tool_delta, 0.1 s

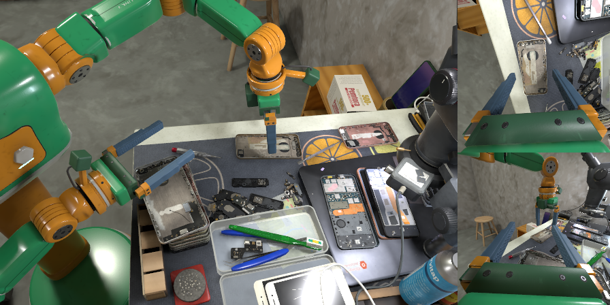R -86 505 399, 73 -2 69, 69 1 -73, 80. L 110 584 495, 17 99 0, 3 0 -100, 80. Camera 640, 3 80 60, 100 -4 0

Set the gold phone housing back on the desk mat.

R500500500500500500500 L499500467501500500500
